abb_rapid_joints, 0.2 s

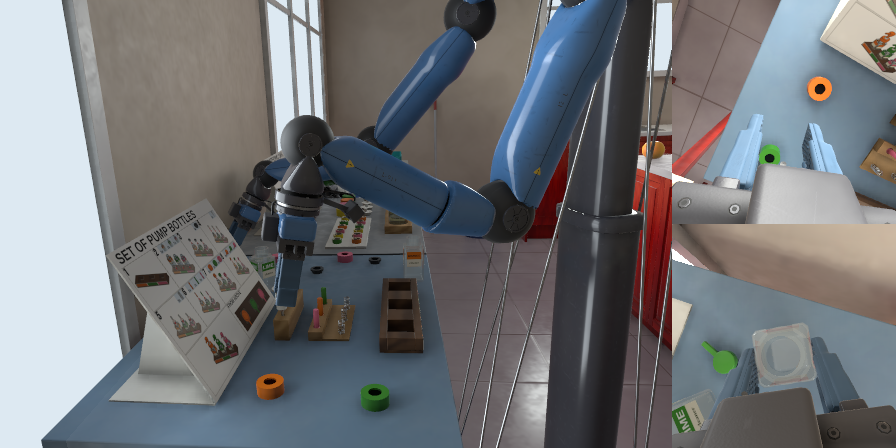R joints 29 33 50 24 -60 -49, 666 -452 94, 52 11 -85, 20 -98 0, 51. L joints 0 15 104 0 -108 0, 554 216 212, 21 0 -98, 0 -100 0, 40. Torso joints 831. Base. Camera 584 927 499, -15 -95 -26, -98 17 -5
T_ROB_R: MoveAbsJ [29.0,32.7,50.1,23.7,-59.8,-48.6], vmax, fine, tool0;
T_ROB_R: g_MoveTo 51.5;
T_ROB_L: MoveAbsJ [0.1,15.5,104.2,0.2,-107.6,0.1], vmax, fine, tool0;
T_ROB_L: g_MoveTo 40.3;
Set_torso [830.7];
Set_base [0.0,0.0,0.0];

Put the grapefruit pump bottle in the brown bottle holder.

T_ROB_R: MoveAbsJ [29.0,32.7,50.3,23.7,-59.9,-48.6], vmax, fine, tool0;
T_ROB_R: g_MoveTo 41.0;
Set_base [0.1,0.0,0.0];
